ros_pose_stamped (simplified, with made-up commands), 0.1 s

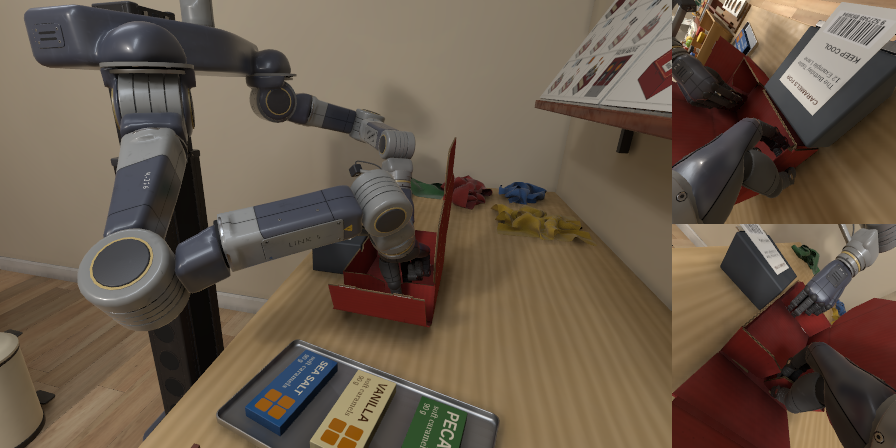R 475 -138 32, 21 0 -98, -1 100 -1, 0, tips 20 37 125, 22 50 124, 6 47 122, -10 43 56, -22 42 51. L 433 81 31, 19 23 -96, 6 97 24, 20, tips 16 -31 123, 24 -67 125, 6 -66 124, -10 -41 62, -21 -39 56. Base. Camera 525 -714 378, -27 90 -34, 96 28 -1
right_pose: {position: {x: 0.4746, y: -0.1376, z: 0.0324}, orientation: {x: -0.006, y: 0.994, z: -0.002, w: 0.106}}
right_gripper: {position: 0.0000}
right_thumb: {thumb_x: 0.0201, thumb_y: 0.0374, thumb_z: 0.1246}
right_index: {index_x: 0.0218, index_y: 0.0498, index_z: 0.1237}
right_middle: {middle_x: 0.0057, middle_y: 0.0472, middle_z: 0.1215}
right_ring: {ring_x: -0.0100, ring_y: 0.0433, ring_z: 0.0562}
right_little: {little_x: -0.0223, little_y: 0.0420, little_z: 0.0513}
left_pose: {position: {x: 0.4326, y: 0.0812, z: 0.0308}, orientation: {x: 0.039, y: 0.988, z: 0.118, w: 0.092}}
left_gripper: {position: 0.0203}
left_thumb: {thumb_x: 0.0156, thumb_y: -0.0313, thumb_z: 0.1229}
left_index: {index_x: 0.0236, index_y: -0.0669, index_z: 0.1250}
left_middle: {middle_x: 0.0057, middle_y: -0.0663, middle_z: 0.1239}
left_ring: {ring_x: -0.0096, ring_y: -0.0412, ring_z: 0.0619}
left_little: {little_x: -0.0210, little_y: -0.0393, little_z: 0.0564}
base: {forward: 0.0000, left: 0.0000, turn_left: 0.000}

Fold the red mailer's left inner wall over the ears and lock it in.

right_pose: {position: {x: 0.4757, y: -0.1386, z: 0.0309}, orientation: {x: -0.003, y: 0.994, z: -0.002, w: 0.106}}
right_thumb: {thumb_x: 0.0231, thumb_y: 0.0703, thumb_z: 0.1086}
right_index: {index_x: 0.0198, index_y: 0.0388, index_z: 0.1177}
right_middle: {middle_x: 0.0037, middle_y: 0.0288, middle_z: 0.1068}
right_ring: {ring_x: -0.0101, ring_y: 0.0435, ring_z: 0.0570}
right_little: {little_x: -0.0220, little_y: 0.0421, little_z: 0.0513}
left_pose: {position: {x: 0.4333, y: 0.0845, z: 0.0214}, orientation: {x: 0.041, y: 0.986, z: 0.136, w: 0.091}}
left_gripper: {position: 0.0043}
left_thumb: {thumb_x: 0.0157, thumb_y: -0.0363, thumb_z: 0.1219}
left_index: {index_x: 0.0237, index_y: -0.0637, index_z: 0.1243}
left_middle: {middle_x: 0.0057, middle_y: -0.0647, middle_z: 0.1240}
left_ring: {ring_x: -0.0097, ring_y: -0.0411, ring_z: 0.0617}
left_little: {little_x: -0.0206, little_y: -0.0393, little_z: 0.0564}
